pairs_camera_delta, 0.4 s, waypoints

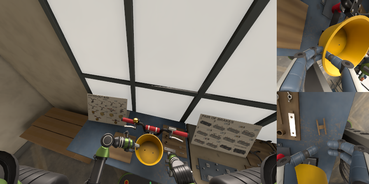R 213 509 641, 1 73 68, -4 68 -73, 22, tips 0 -20 130, 12 19 131, -12 19 131. L -19 407 659, 46 65 61, 89 -34 -31, 0, tips 0 7 144, 12 -6 146, -12 -7 145. Base. Camera 1704, 0 -72 -69

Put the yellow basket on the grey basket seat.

R: position x=+0 y=+0 z=+0 grip=+1 thumb thumb_x=+0 thumb_y=+0 thumb_z=+0 index index_x=+0 index_y=+1 index_z=+0 middle middle_x=+0 middle_y=+1 middle_z=+0 | L: position x=+4 y=+1 z=-1 rotation rx=+0.4 ry=+0.8 rz=-0.1 thumb thumb_x=+0 thumb_y=-29 thumb_z=-19 index index_x=+0 index_y=+27 index_z=-16 middle middle_x=+0 middle_y=+25 middle_z=-14 | base forward=+0 left=+0 turn_left=+0.0
